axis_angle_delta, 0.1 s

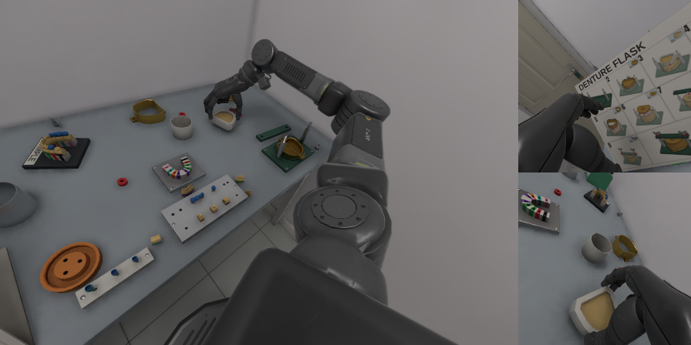R 478 -544 805, 1 0 -100, 77 64 1, 75, tips 16 3 125, 25 92 126, 5 93 125, -9 40 61, -21 40 54. L 398 361 970, 34 0 -94, -94 0 -34, 96, tips 15 12 123, 21 -106 124, 4 -106 125, -13 -107 122, -28 -104 102. Base. Head -60 43. Camera 153 -73 1202, 19 -63 -75, -84 -50 21

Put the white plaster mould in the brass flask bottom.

right position: 0.0 0.0 2.6; gripper: 6.1; thumb: 0.1 3.2 -0.3; index: -0.2 -1.5 0.0; middle: 0.1 -1.7 -0.2; ring: -0.1 0.0 -0.2; little: 0.0 0.0 -0.1
left position: 0.0 0.0 0.0
base: 0.0 0.0 0.0
